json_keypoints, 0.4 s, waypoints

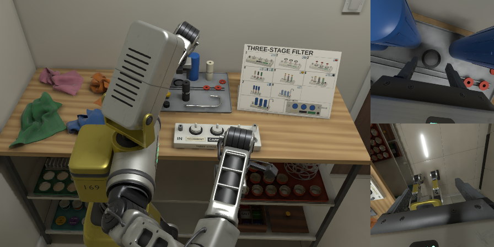R 309 -144 1169, 0 0 -100, 0 -100 0, 110. L 156 744 905, -1 31 -95, 100 4 0, 70. Base. Camera 193 -676 1938, 0 72 -69, 100 1 1
{"right": {"points": [309.3, -143.8, 1288.7, 309.3, -78.7, 1168.8, 309.2, -208.7, 1168.6]}, "left": {"points": [157.2, 706.3, 1018.5, 201.1, 745.6, 904.7, 111.0, 742.1, 904.4]}, "base": [0.0, 0.0, 0.000]}

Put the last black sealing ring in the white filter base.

{"left": {"points": [155.8, 720.8, 982.3, 199.2, 759.3, 867.9, 109.1, 755.7, 868.1]}}
